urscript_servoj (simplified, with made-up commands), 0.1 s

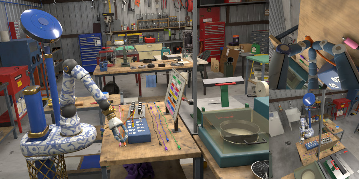R joints 59 14 33 136 -101 20 -18, 431 -259 967, 40 -45 -80, 19 89 -40, 6, tips 0 -18 147, 9 0 143, -7 -1 142. Torso joints 542. Base. Camera 471 -1662 1685, 3 96 -27, 100 -6 -7
servoj([1.0280, 0.2488, 0.5779, 2.3715, -1.7597, 0.3417, -0.3121])
rq_move(243)
set_thumb([0.000, -0.018, 0.147])
set_index([0.009, 0.000, 0.143])
set_middle([-0.007, -0.001, 0.142])
set_torso([0.542])
set_base([0.000, 0.000, 0.0000])

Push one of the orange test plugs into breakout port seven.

servoj([1.2533, 0.1873, 0.7523, 2.3396, -1.2158, 0.2114, -0.6696])
set_thumb([0.000, -0.017, 0.146])
set_index([-0.008, -0.002, 0.133])
set_middle([0.008, -0.003, 0.133])
